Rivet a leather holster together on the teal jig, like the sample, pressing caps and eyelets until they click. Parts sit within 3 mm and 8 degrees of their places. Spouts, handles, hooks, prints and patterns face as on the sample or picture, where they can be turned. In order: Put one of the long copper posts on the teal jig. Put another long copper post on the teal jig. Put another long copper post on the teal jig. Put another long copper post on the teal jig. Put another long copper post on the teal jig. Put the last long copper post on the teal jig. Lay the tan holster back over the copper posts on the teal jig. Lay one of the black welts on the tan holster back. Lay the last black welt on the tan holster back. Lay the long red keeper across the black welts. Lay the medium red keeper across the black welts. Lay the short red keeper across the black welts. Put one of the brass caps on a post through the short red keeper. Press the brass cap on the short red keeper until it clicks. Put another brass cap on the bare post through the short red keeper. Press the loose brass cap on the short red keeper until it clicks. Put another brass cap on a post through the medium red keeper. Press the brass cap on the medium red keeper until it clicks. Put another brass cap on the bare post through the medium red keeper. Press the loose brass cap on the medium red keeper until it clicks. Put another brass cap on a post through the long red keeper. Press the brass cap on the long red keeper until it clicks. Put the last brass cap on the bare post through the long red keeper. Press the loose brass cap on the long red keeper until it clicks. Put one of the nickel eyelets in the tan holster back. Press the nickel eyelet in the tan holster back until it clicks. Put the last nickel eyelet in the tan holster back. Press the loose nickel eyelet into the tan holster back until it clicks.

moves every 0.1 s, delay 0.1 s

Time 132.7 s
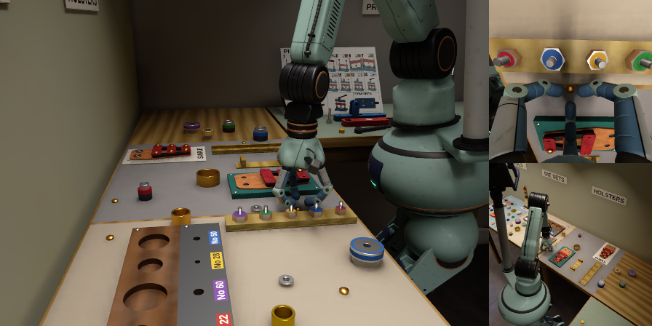C519 R526590442500600500407500537024t500480633i517510632m482510632e553451473

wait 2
R500503501t500502499i499500499m501499499
R500507501t500505498i495497497m505497497
R500509501t500502499i498499499m501499499
R500509500t500504499i495497498m505497498
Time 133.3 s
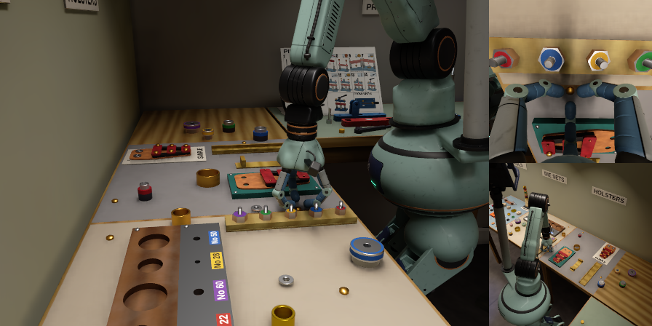C519 R526592442500600500407500537019t500483632i515508631m485509631e551452472

R500506500t500501501i500500502m501499502
Rt500501500i498499500m502499500
Rt500504498i494497497m506497497
Rt500507496i490494494m509495494
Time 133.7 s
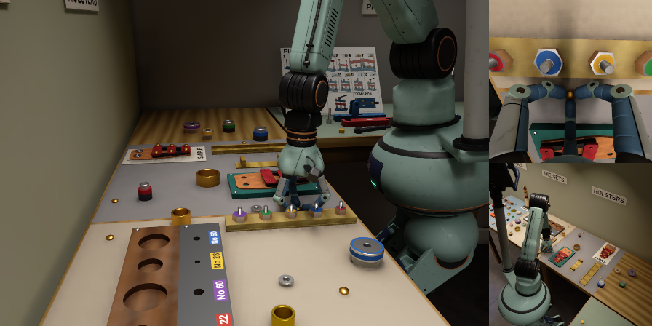C519 R526594442500600500407500537014t500485631i513507631m487507631e551453471

Rt500507496i491495494m509495494
Rt500506497
hold
hold
R500496500i492495495
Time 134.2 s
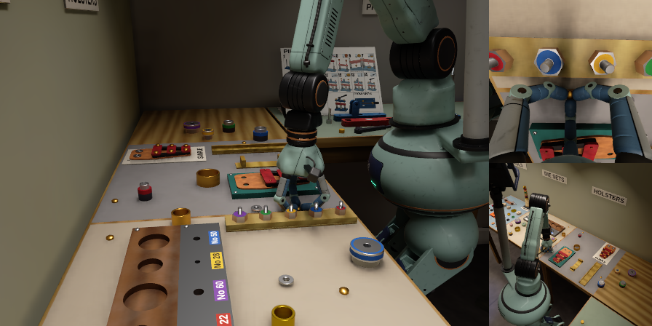C519 R526594442500600500407500537009t500487631i510506630m489506630e551453471

R500491501
R501482503501496500500
R502473507501492500500
R504470517500487499500
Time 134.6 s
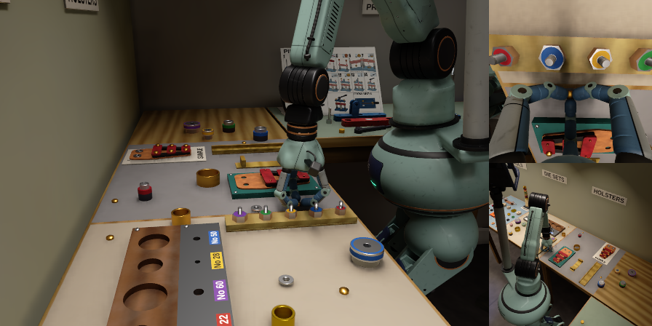C519 R526588443500600501406500533009t500487631i510506631m489506630e555448475

R506474527500483499500
R508482536500482500500
R510492540501482500500
R510500540501482499500
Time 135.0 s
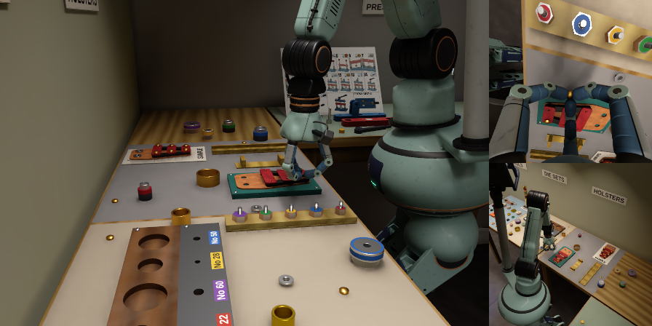C519 R529578456500600500400500509009t500487631i510506631m489506630e562440486

R509506539501483499500
R507512530500488500500
R505514518500494500500
R502511508
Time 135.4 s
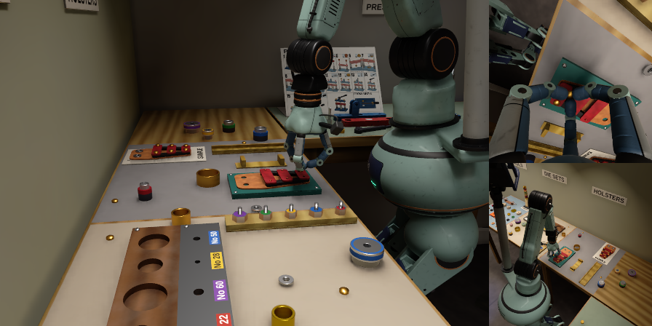C519 R533582471501600500401501487009t500487631i510506631m489506630e560440491

R500506502501499500500
hold
R500501500
hold
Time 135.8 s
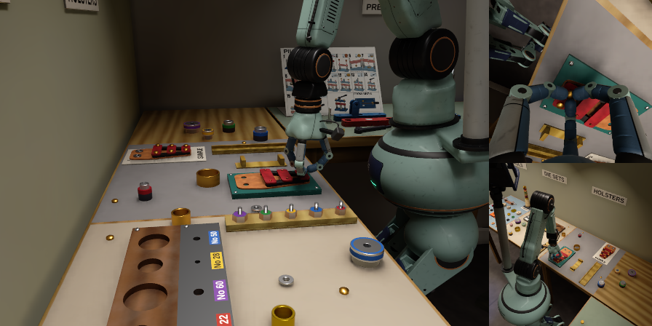C519 R533584472501600501401501486009t500487631i510506631m489506630e558441491

hold
hold
R500502499i491495493m508496495
R500505499499500500500
R500505500
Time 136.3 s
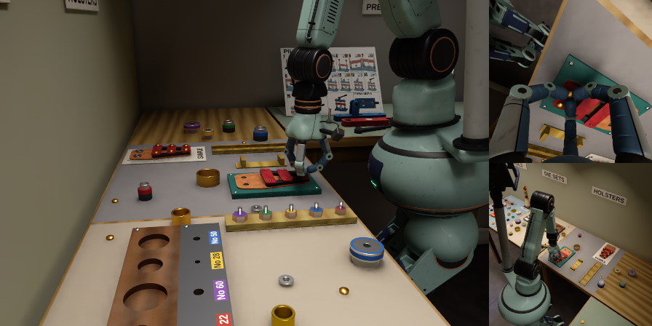C519 R533585472501600501401501486009t500487631i510506631m489506630e557441490

R500503500
R500502500
Rt500504498i493496495m506497496
R500501500t500501499i498499498m502499498
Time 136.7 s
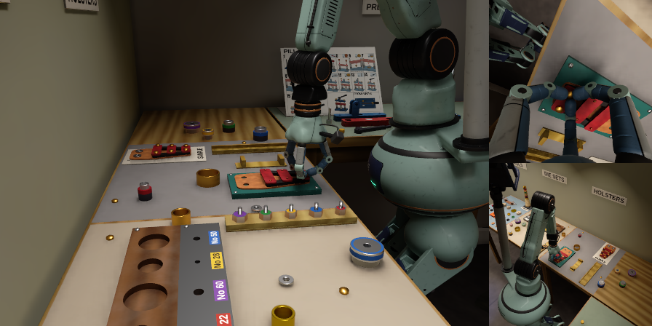C519 R533587472501600500401501486009t500487631i510506631m489506630e556442490

Rt500499500i501501500m499501500
Rt500497500i503502500m497502500
hold
Ri503502501m498501501
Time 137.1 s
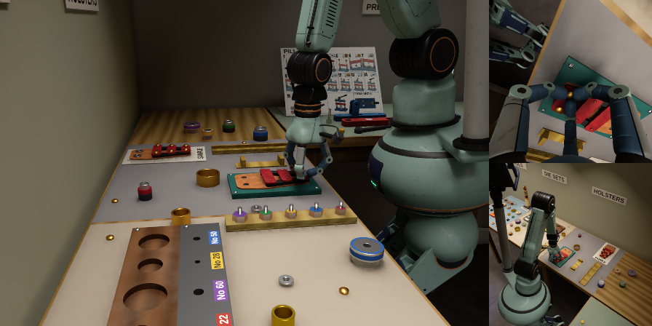C519 R533587472501600500401501486012t500485631i512507631m488507630e556442490

Rt500498501i503501501m498501501
Ri502501501m498501501
Ri502501501m498501501
Rt500499501
Rm499500501
R500499500
R500494501i500500501
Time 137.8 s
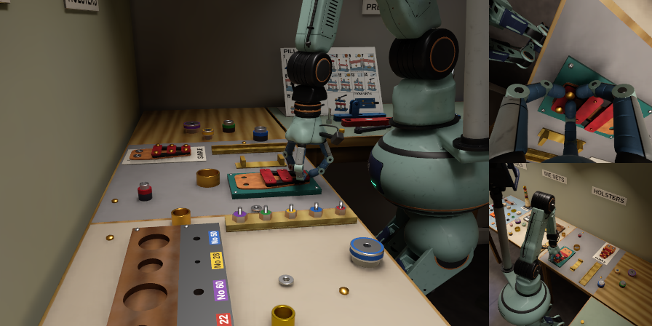C519 R533587472501600500401501486019t500482633i515509632m485509632e556442490

R500490501500500501500t500505500i497498501m504498501
R500492501
R500497500t500505500i496497500m504498500
Rt500504500i495497500m505497500
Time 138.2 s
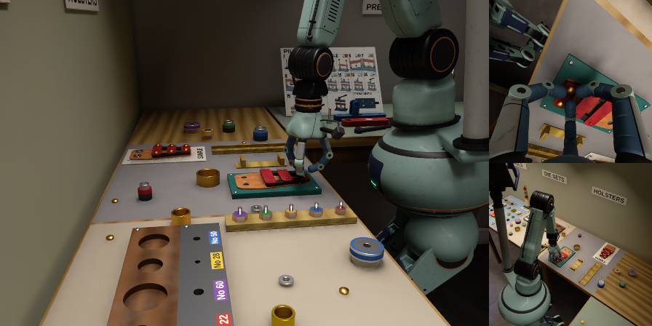C519 R533584472500600500401500486013t500486633i513508633m487507633e559440491

R500501500t500504500i495497500m505497500
R500502500t500504500i495498500m505497500
R500503500t500505500i495497500m505497500
R500504500t500505500i495497500m505497500
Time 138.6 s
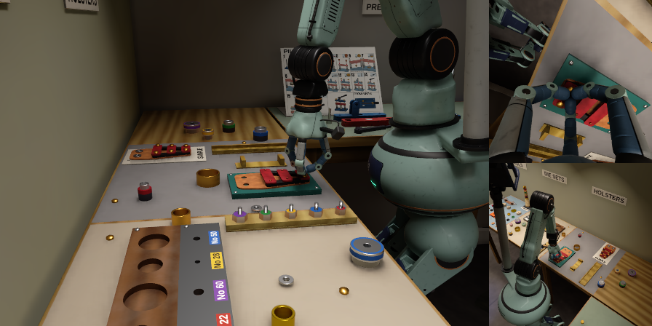C519 R533584472500600500401500486002t500491633i508505633m492504633e559440491

R500505500t500502499i497498498m503498498
R500507500t500503498i495497497m505497497
R500511500t500509494i488493490m513493490
R501513500t500515489i480489482m520489482
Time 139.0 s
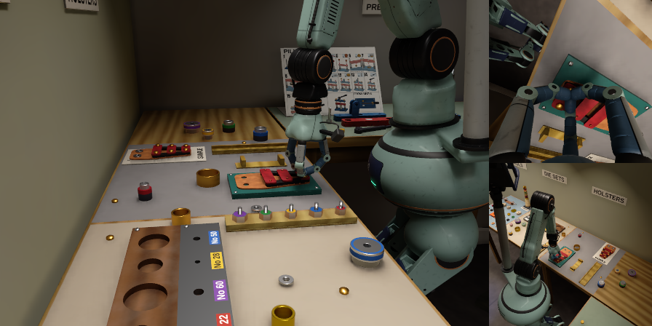C519 R533585472499600500401499486000t500493632i507503632m493503633e557441490

R501515500t500517488i477488479m523488479
R501515500i479488481
R500513500t500515490i479487482m521487482
R500506500t500508495i486491489m515491489
